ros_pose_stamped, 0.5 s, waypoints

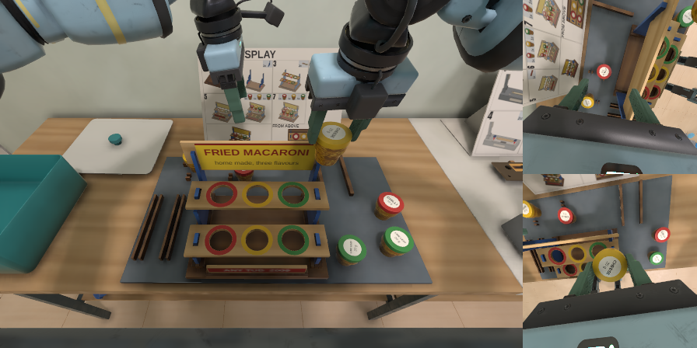R 455 -114 287, 17 2 -98, 10 -100 0, 55. L 570 42 267, 1 -15 -99, -100 0 -1, 74. Base. Head 0 50. Camera 176 0 520, 64 0 -77, 0 -100 0
right_pose: {position: {x: 0.4546, y: -0.1137, z: 0.2870}, orientation: {x: -0.995, y: -0.048, z: -0.086, w: 0.006}}
right_gripper: {position: 0.0554}
left_pose: {position: {x: 0.5700, y: 0.0418, z: 0.2674}, orientation: {x: 0.706, y: -0.704, z: 0.056, w: 0.050}}
left_gripper: {position: 0.0739}
base: {forward: 0.0000, left: 0.0000, turn_left: 0.000}
head: {pan: 0.000, tilt: 0.873}

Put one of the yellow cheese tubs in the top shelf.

right_pose: {position: {x: 0.4491, y: 0.0053, z: 0.2065}, orientation: {x: -0.996, y: 0.000, z: -0.087, w: 0.002}}
right_gripper: {position: 0.0455}
left_pose: {position: {x: 0.5854, y: 0.0485, z: 0.1076}, orientation: {x: 0.704, y: -0.705, z: 0.064, w: 0.058}}
head: {pan: 0.001, tilt: 0.873}
